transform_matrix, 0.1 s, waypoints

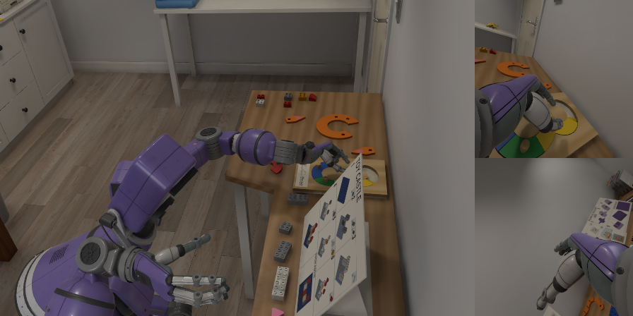R 414 -306 415, 94 34 2, 34 -94 8, 96, tips 15 -12 123, 21 106 124, 4 106 125, -13 107 122. L 743 377 76, 77 -23 -60, -32 -95 -6, 19, tips 15 -23 124, 15 -70 125, 6 -43 74, -10 -40 66. Base. Camera 541 -840 1048, -10 79 -60, 100 6 -8
right matrix: -0.046 0.336 0.941 0.414 0.069 -0.938 0.339 -0.306 0.997 0.081 0.020 0.415; gripper: 0.096; thumb: 0.015 -0.012 0.123; index: 0.021 0.106 0.124; middle: 0.004 0.106 0.125; ring: -0.013 0.107 0.122
left matrix: 0.550 -0.321 0.771 0.743 -0.235 -0.945 -0.226 0.377 0.801 -0.057 -0.595 0.076; gripper: 0.019; thumb: 0.015 -0.023 0.124; index: 0.015 -0.070 0.125; middle: 0.006 -0.043 0.074; ring: -0.010 -0.040 0.066
base: 0.000 0.000 0.000

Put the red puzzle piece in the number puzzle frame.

right matrix: -0.046 0.336 0.941 0.414 0.069 -0.938 0.339 -0.306 0.997 0.080 0.020 0.415
left matrix: 0.558 -0.321 0.765 0.734 -0.230 -0.946 -0.230 0.374 0.797 -0.047 -0.602 0.097; gripper: 0.021; thumb: 0.015 -0.021 0.125; index: 0.015 -0.073 0.125; ring: -0.010 -0.041 0.065
base: 0.001 0.000 0.000
